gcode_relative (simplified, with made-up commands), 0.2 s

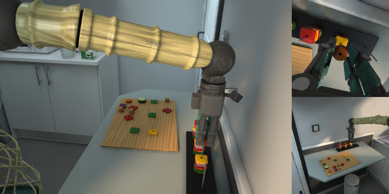R 925 -574 139, 0 1 -100, -37 -93 0, 27. Camera 637 -1072 525, 20 88 -43, 98 -22 1

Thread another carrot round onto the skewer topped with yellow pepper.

G91 G1 X0.4 Y-0.3 Z-13.9 A0.0 B0.0 C0.0 S25.6
